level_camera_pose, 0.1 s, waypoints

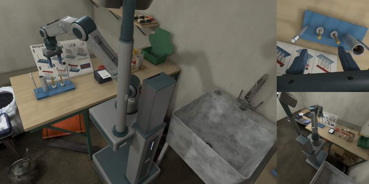R -512 642 984, 0 100 -1, -55 -1 -83, 60. Base. Camera 866, 7 65 76, 99 -11 0
R372661496500600499445499417060 B500500500

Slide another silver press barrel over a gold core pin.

R389659507500600500437500423060
